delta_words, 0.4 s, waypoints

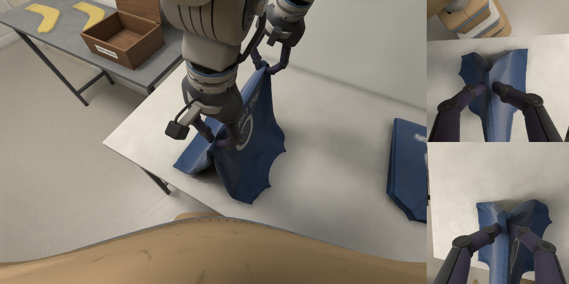R 118 299 393, -10 96 25, 87 20 -45, 2, tips 0 0 144, 0 18 145. L -6 300 180, -3 100 1, -87 -3 50, 3, tips 0 -2 143, 0 -21 145. Base. Head 0 60. Camera 557, 0 87 49, 100 0 0

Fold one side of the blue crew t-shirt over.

R up 35 tipaway 0 close 2t500526481i500461477 L up 35 tipright 1 close 3t500476483i500540478 B500500500
